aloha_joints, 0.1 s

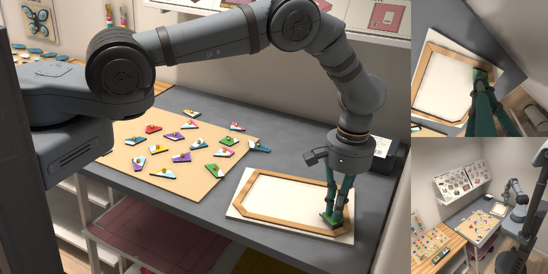R joints 74 -29 71 69 -13 47 -54, 427 -479 48, 0 -1 -100, -6 -100 1, 11. Torso joints 859. Base. Camera -350 -589 666, 74 45 -50, 52 -85 1
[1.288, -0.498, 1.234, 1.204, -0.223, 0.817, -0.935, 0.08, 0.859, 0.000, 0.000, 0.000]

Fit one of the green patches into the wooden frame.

[1.286, -0.496, 1.247, 1.199, -0.220, 0.808, -0.933, 0.00, 0.859, 0.000, 0.000, 0.000]
